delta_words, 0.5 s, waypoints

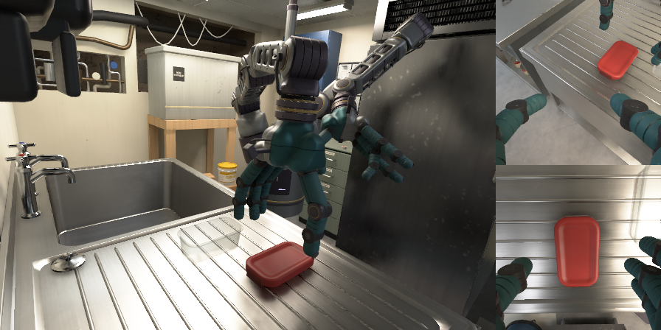R 92 285 542, -3 100 -2, -63 -1 78, 148, tips 0 -89 235, 37 104 235, 0 87 238, -37 103 235. L 298 206 755, -16 64 -75, -98 2 22, 99, tips 0 65 231, 37 -161 210, 0 -63 234, -37 -161 210. Camera 407, 2 27 96, 100 -7 0

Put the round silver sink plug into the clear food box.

R right 0 tipaway 0 open 54t500469497i500560471m500529497r500562471 L right 0 open 1t500500500i500496496m500500500r500496496
